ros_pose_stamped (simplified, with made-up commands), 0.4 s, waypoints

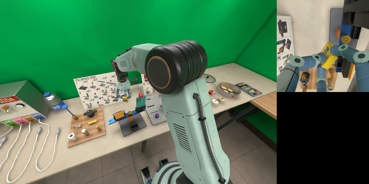R 507 129 1017, -1 -1 -100, -92 40 0, 20, tips 0 -2 143, 24 11 146, -24 10 146. Base. Head -19 46. Camera 49 184 1520, 66 -23 -72, -32 -95 0
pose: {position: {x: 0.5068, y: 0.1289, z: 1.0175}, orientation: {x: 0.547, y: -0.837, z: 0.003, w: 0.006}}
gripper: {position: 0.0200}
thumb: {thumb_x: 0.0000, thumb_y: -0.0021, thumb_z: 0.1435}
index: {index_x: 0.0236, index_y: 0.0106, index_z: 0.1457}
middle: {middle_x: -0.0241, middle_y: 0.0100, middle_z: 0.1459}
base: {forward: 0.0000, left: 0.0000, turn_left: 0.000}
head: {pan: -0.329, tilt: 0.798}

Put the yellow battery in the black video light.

pose: {position: {x: 0.4640, y: 0.2058, z: 1.0186}, orientation: {x: 0.735, y: -0.679, z: -0.001, w: 0.008}}
gripper: {position: 0.0052}
thumb: {thumb_x: 0.0000, thumb_y: -0.0020, thumb_z: 0.1435}
index: {index_x: 0.0149, index_y: 0.0091, index_z: 0.1429}
middle: {middle_x: -0.0152, middle_y: 0.0083, middle_z: 0.1431}
